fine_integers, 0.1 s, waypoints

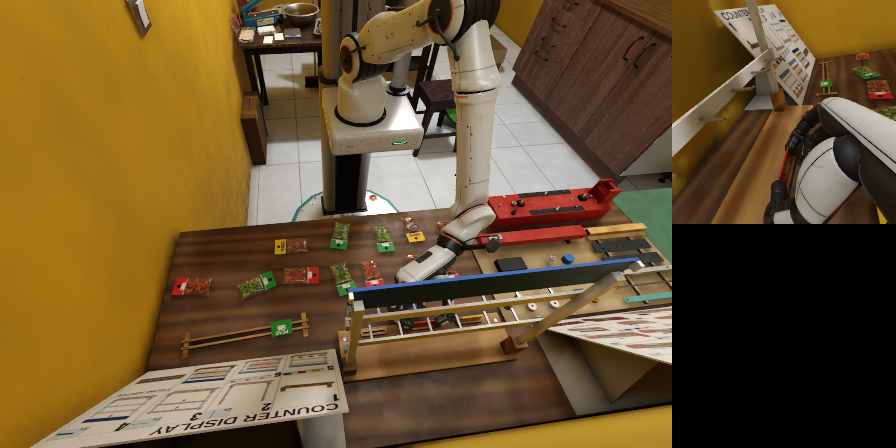R 735 37 38, 74 -3 -67, -4 -100 1, 28, tips 23 31 156, 24 99 156, 9 62 97, -14 58 86, -31 57 78. Base. Camera 940 -200 743, -60 9 -79, 13 99 1
73512,3660,3828,28540,-488,12589,2825,2263,3132,15550,2408,9933,15593,920,6241,9719,-1385,5802,8638,-3057,5705,7804,0,0,0

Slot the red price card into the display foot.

73482,3740,3499,28223,-283,12550,2601,2246,3341,15490,2319,9887,15561,918,6242,9709,-1398,5811,8618,-3016,5696,7866,57,61,4
